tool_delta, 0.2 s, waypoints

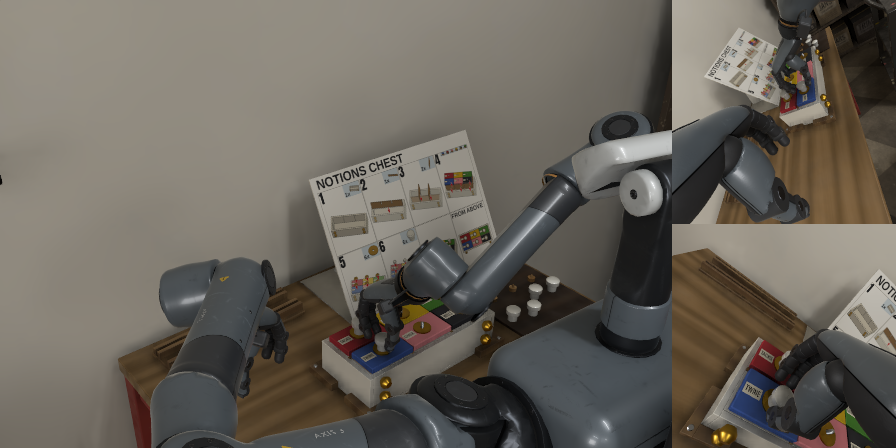R 74 818 1034, 0 100 0, -56 0 83, 31, tips 16 23 123, 26 70 125, 6 70 125, -13 40 65. L -112 727 844, 0 100 1, -43 0 -90, 66, tips 17 -6 124, 27 -88 125, 6 -88 125, -13 -40 67. Base. Camera 936, 0 50 87, 100 0 0

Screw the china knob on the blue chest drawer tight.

R499499500500500501499t501501500i500499500m500499500r500500501 L500500500500500500501t500500500i501499500r500500500 B500500500
